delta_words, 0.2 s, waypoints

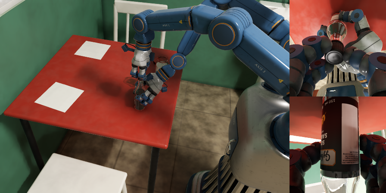R 13 748 848, -72 64 -27, 33 -3 -94, 33, tips 0 -27 115, 15 32 117, -16 25 116. L 18 630 850, -1 100 -2, 38 2 93, 12, tips 0 18 113, 18 -16 115, -18 -17 114. Camera 1558, 3 67 75, 100 -5 0

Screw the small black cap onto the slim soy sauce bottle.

R down 1 away 1 tipaway 0 close 15t500517492i496478490m505486493 L right 1 down 2 near 2 cw 27 close 12t500486491i497513493m504512494
